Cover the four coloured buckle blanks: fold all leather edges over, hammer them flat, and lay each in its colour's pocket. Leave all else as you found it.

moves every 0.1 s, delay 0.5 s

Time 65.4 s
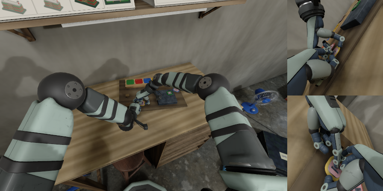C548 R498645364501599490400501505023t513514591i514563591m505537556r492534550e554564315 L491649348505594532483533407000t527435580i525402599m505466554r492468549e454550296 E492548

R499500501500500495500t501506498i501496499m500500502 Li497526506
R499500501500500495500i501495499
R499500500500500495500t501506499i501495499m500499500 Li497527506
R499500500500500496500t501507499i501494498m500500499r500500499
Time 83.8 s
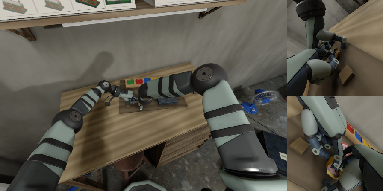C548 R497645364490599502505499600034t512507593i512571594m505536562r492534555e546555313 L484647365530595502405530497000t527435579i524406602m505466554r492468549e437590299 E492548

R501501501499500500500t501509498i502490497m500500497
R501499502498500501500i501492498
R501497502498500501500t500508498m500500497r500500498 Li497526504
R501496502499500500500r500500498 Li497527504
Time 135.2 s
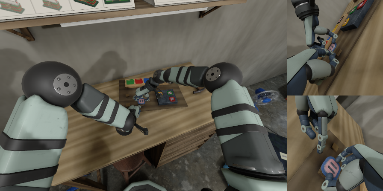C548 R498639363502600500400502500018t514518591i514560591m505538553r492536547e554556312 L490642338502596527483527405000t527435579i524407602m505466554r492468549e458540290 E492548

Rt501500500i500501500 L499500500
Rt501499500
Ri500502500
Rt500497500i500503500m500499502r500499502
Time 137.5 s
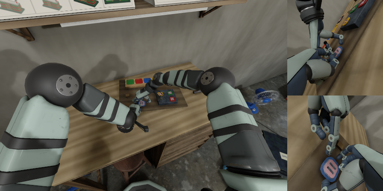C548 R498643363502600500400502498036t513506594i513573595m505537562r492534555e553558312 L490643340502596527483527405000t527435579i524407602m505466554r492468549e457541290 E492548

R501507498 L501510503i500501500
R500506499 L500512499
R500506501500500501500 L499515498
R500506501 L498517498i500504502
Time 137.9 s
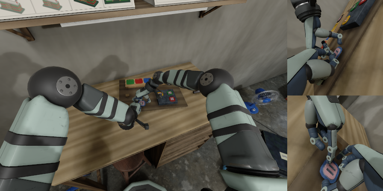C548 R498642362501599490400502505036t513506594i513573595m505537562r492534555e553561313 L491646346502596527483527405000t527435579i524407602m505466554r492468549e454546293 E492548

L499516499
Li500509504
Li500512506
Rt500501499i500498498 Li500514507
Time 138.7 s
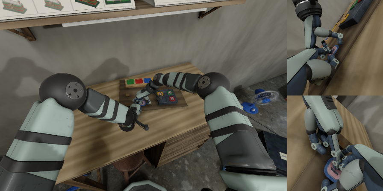C548 R498645364500600490400501505036t513506594i513573595m505537562r492534555e553564315 L491649348504595532483532407000t527435579i524397596m505466554r492468549e455551297 E492548

Rt500500501i500498499 Li500520508
Rt500502501i500497499m500500499r500500499 Li500521508
Rt500505500i501495498m500500497r500500497 Li499522508
Li499523508
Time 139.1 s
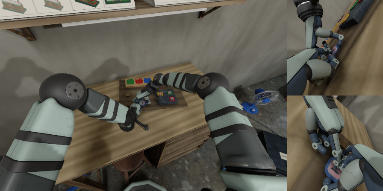C548 R498645364500599490400501505029t513510591i513568592m505537562r492534555e553564315 L491649348504595532483532407000t527435579i525398597m505466554r492468549e455551297 E492548

R500499501t501509498i501493499m500500497 Li499524508
R500498501i501493499m500500497r500500498 Li499525508
R500497501t501508498r500500498 Li498526508
R500497501m500500497r500500498 Li498527508
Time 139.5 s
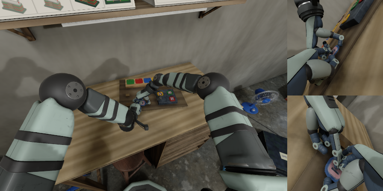C548 R498645363500599490400501505028t513511592i513565591m505537560r492534553e553564315 L491649348504594533483533407000t527435579i525399598m505466554r492468549e455551297 E492548

R500497501r500500498 Li498528508
R500499500t500504499i500496499m500500498r500501498 Li498528508
R500498500500500498500 Li498529508
R500497500500500497500 Li497530507
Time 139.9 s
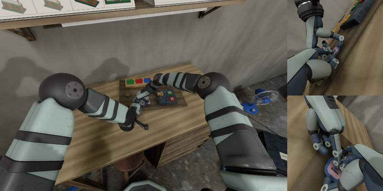C548 R498645363500599490400501505026t513512591i513565591m505537557r492534551e553563315 L491649348504594533484533407000t527435579i525401599m505466554r492468549e454550297 E492548

R500497501499500497500m500500501r500501501 Li497531507
R500498501499500497500 Li497531507
R499499501500500496500t501504499i501494498 Li497532507
R500499500500500495500t501505499
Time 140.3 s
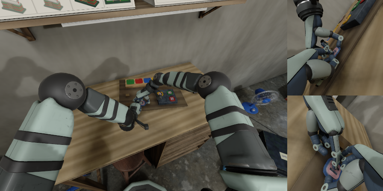C548 R498644363502599490400502505024t513513591i513564591m505537555r492535549e553562315 L491648348504594533484533407000t527435579i525403600m505466554r492468549e454550296 E492548

R500499500500500495500i501493498m500501499r500500499 Li497533506
R500499501500500496500t500505499i501492498m500501498r500500498
R501499500500500496500t500503500 Li496533505
R502500500499500496500m500500498r499501498
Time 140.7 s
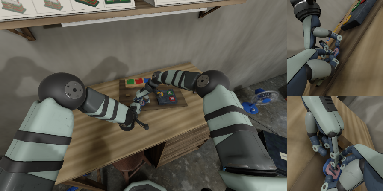C548 R498643363506599489400507505023t513515590i513564592m505537556r492535550e551561314 L492648349504594533484534407000t527435579i525404601m505466554r492468549e454550296 E492548

R502501500499500497500t501503500i501493499 Li496533505
Rt500498501i499503501m500500507r500499505 Li496532505
Rt500497501m500500507r500498506 Li496533505
Ri499505501r500499506
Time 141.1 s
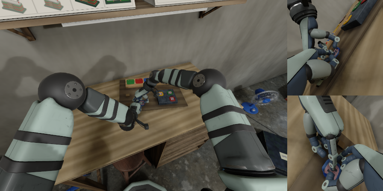C548 R498642363512599490401513505016t513520589i514560591m505538554r492536548e548559314 L492648349504594534484534407000t527435579i525405601m505466554r492468549e455550296 E492548

Rm500499504r500499504 Li496533504
Rm500499503 L500501501500500500500
hold
Ri500501501 Li497528502
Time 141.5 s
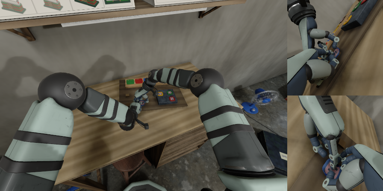C548 R498642363515598489401516505015t514520590i514559591m505537558r491535551e546559314 L492648349504594534484534407000t527435579i524406601m505466554r492468549e454550296 E492548

L498507494i498520501
Li498518501
R500501499500500502500 L498510492494500502500i498517501
R501504499500500506500i499502501 L499516487489501502500i498515502
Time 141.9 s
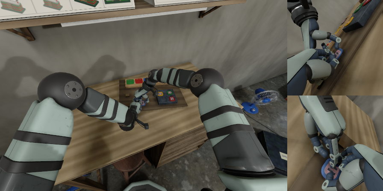C548 R498642363515598489401515505017t514519591i514559590m505536562r491534555e546559313 L492646350506592538485538409000t527435579i523418605m505466554r492468549e454550295 E492548

R501505499500500508500 L499520485486502503500i498515502
R501505500500500506500 L499520487488501503500
R500503500500500503500t500497500i499505501 L499511492i499523504
R500501500t499494500i498509501 L500494495
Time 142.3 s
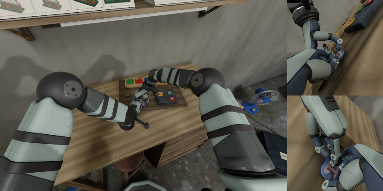C548 R498642363514598489401514505017t514519591i514560591m505536563r491534555e547559313 L492646349505593536485536408000t527435579i524417604m505466554r492468549e454549295 E492548

R500498500t499494500i498511501 L500480495i499527505
R499493499i499506500 L499477491
R499488498t500498500i500500499 L495480488i500500501
R500487498 L484488485i502483498
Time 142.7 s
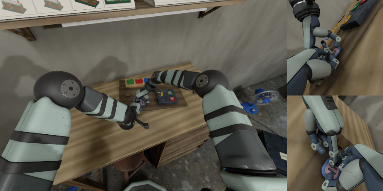C548 R498643363505599489400506505019t514517591i514561591m505536563r491534555e551561314 L492647347505596528484528405000t527435579i523406601m505466554r492468549e453548295 E492548

R500490498i500498500 L480494486i502481496
R499495499 L487499492i501486496
L495500497
Li500497499
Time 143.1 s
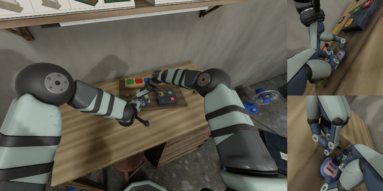C548 R498640363505599489400506505028t513512591i513569591m505536563r491534555e551559313 L490639343503597524483524404000t527435580i523426606m505466554r492468549e452540291 E492548

hold
hold
R500503499500499501500t500499500i500501500 L506506504
R500507499500498502500t500496502i500504502 L511512509
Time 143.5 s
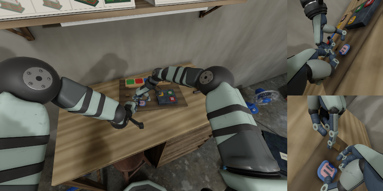C548 R498638363505599489400506505027t513512591i513567591m505536563r491534555e552557312 L486638340503597523483524404000t527435579i524409602m505466554r492468549e448537289 E492548

R501509499500498503500t500494503i500505503 L514516512
R501508499500498503500 L513516512
R501507499501499503500 L509514507
R501508498501500503500 L504512503
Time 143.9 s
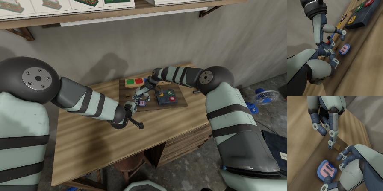C548 R498638363505599489400505505027t513512591i513567592m505536563r491534555e552558313 L486639341503597523483524404000t527435579i524408602m505466554r492468549e449538290 E492548

R501508498500500502500 L501511499
R500507499 L500513498
R500507500500500501500 L499515498
R500506501 L499517498i501503502
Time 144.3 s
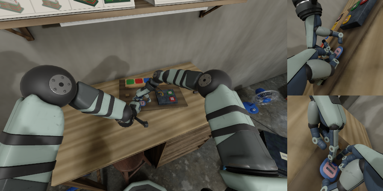C548 R499643363501599490400501502035t513506594i513572594m505536563r491534555e553561313 L492646346503597524483524404000t527435579i524407602m505466554r492468549e453545293 E492548

L499516498i501507503
Li501511505
Rt500505498i500496497 Li502512506
Rt499507498i500493497 Li502515507
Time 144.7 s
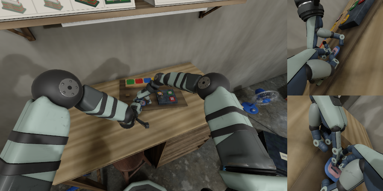C548 R499645364499599490400499502036t513506593i513572594m505536563r491534555e554565315 L492648347504596527483527405000t527435579i523402599m505466554r492468549e454548296 E492548

Ri501490498 Li502516507
Ri500497499 L500511500i501519508
Ri501496500 Li501520508
Rt500507500 Li500521508
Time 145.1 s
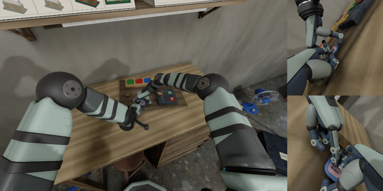C548 R499645364499600490400499502035t514506593i513572594m505536563r491534555e554565316 L492649347505596529483529406000t527435579i524397597m505466554r492468549e454549297 E492548

Rt500505499i501496499m500500499 Li500522508
Rt500507499i501494498m500500497r500500498 Li500523508
Rt500509499i501491497 Li500524508
Rt500509499m500500497r500500497 Li500525507
R499501500499500499500t501510498i501491497m500500497 Li500525507
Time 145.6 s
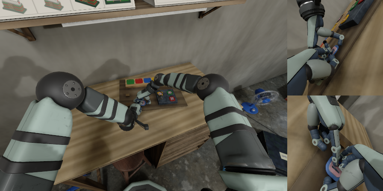C548 R499645364499600490400499502026t513512591i514563592m505536563r491534555e554565316 L492649347505595529484530406000t527435579i525399598m505466554r492468549e454549297 E492548

R498499500499500498500r500500498 Li499525507
R498498501m500500497r500500498 Li499525507
R498497501r500500498 Li499526507
R499496500 Li499527507
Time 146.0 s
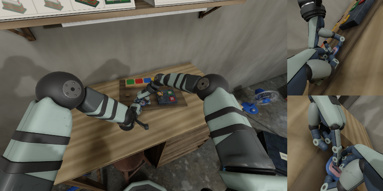C548 R499646364499599490400499502022t513514590i514561591m505536560r491534553e554565315 L492648347505595530484530406000t527435579i525401599m505466554r492468549e454549296 E492548

R499495500m500500498r500501498
R498494501501500499500 Li499528507
R498494501501500498500
R498494501500499497500m500501498r500501498 Li498529507
R499498500500500497500t501510498i502490497 Li498528506
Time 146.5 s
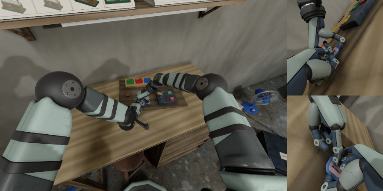C548 R499646364501599489400501502021t513515591i514561591m505537556r491534550e553565315 L492648347506595530484530406000t527435579i525403600m505466554r492468549e454549296 E492548

R500498500500500496500
R500498500500500496500t500507498i501494498r500501499 Li497530507
R500498500499500496500t499505498i500495498
R500498500500500495500t499503498i500497499 Li497530506
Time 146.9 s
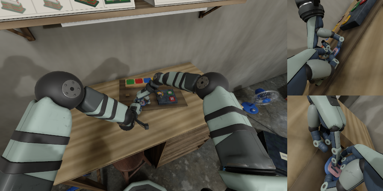C548 R499644363503599490400503502019t513516591i514560591m505537554r491535549e551563315 L492648347506595530484531406000t527435579i525404600m505466554r492468549e454549296 E492548

R499498501500500495500t500502499m500500501r500500501 Li497532506
R499499501500500496500t500501499i501498499m500500503r500499503
R500499501500500497500i500502500m500499508r500498508 Li496533506
hold
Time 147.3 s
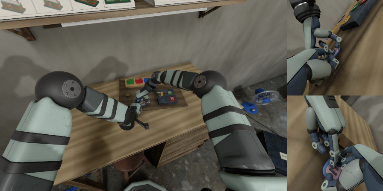C548 R499643363508599490400509502018t514517591i514559591m505538553r491536547e549562314 L492648347506595530484530406000t527435579i526404600m505466554r492468549e454549296 E492548

R500500500500500499500i499503500m500499506r500499506 Li496533506
Ri499501500m500500503
R500501500500500503500 Li496534505
R501502500500500508500
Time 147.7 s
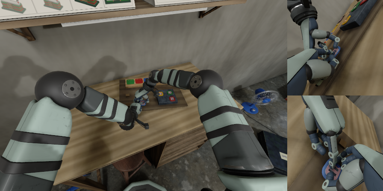C548 R499643364515598489401516502016t513519590i514559591m505537556r491535550e546561314 L492648347506595530484531406000t527435579i526404600m505466554r492468549e454549296 E492548

R501502500500500509500
R501502500500500506500
R500500500t500496500i500503500 L498507494
R499497500t498492501i499506500 L498490495
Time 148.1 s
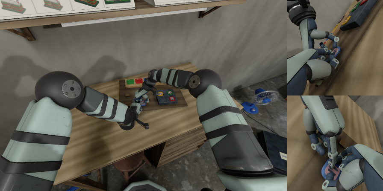C548 R498643364516598490401516502017t513519590i514561591m505536562r491534556e546560314 L492648348506595530484531406000t527435579i525405601m505466554r492468549e454549296 E492548

R499494500t498491501 L498480494
R500491498t499494500 L498479490i497527501
R500489497t501499500 L493481488i501494500
R500488498 L482489484i502482498
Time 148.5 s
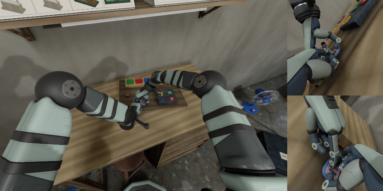C548 R498643363506599490400506502017t513519590i514561592m505536562r491534556e550562314 L492647348506595530484531406000t527435579i524406601m505466554r492468549e454548295 E492548

R500491499 L480495487i502480498
R499496499 L488499493i501486497
Li501490497
hold
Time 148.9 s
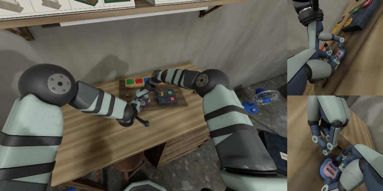C548 R499641362506599490400506502029t512510591i513567592m505536562r491534556e551559312 L492640344504597524483524405000t528437581i521434606m505466554r492468549e452539290 E492548

hold
hold
R500503499500500501500t500499500i500502500 L505506504
R501507500500499502500t500496502i500505502 L511512510
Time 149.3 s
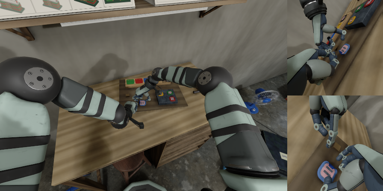C548 R499638363506599489400506502028t513511591i513567592m505536562r491534556e551558312 L486638340503597523483524404000t527435579i524413604m505466554r492468549e448537289 E492548

R502509501500499503500t500495503i500505503 L514516513
R502509500500499503500 L514516512e508521510
R501508499500500503500 L510514508
R501508498500500502500 L505512503
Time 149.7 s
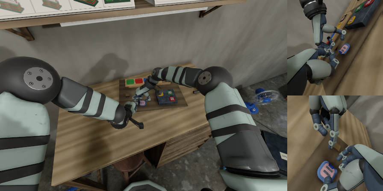C548 R498638363506599490400506502028t513511591i513567592m505536562r491534556e551558312 L486638340503597523483524404000t527435579i524408602m505466554r492468549e449538290 E492548

R500507498500500502500 L501511499
R500507499500500502500 L500512497
R500507500500500502500 L500515498i501502501
R500506501 L499517498i501505502
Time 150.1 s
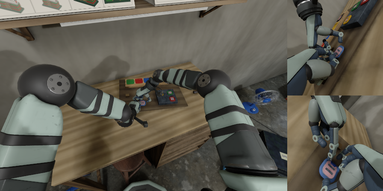C548 R499642363501599489400501501035t513507594i513572594m505536562r491534556e552562313 L492645346503597523483523404000t527435579i524408602m505466554r492468549e452545293 E492548

L499516498i501507504
Li501510505
Li501513506
R500506500 Li501516507
